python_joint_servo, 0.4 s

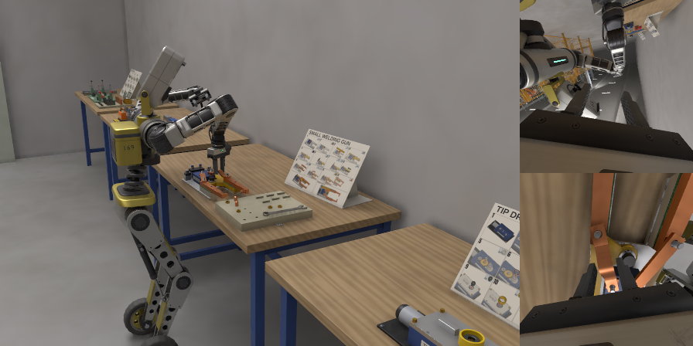R joints 117 7 -123 106 -68 57 146, 364 -2 937, 0 0 -100, -88 -47 0, 36. L joints 125 77 -114 100 4 80 74, 354 216 1244, -20 -98 -6, 88 -21 43, 56. Torso joints 417. Base. Camera -375 -2223 1664, 38 88 -30, 92 -39 0
right.servo_j([2.042, 0.128, -2.147, 1.850, -1.194, 0.998, 2.556])
right.gripper.move(0.036)
left.servo_j([2.176, 1.345, -1.992, 1.746, 0.066, 1.398, 1.289])
left.gripper.move(0.056)
torso.move(0.417)
base.move(0.000, 0.000, 0.000)

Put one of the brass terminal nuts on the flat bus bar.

right.servo_j([2.082, 0.159, -2.109, 1.859, -1.154, 1.048, 2.510])
left.servo_j([2.177, 1.346, -1.991, 1.747, 0.066, 1.398, 1.289])
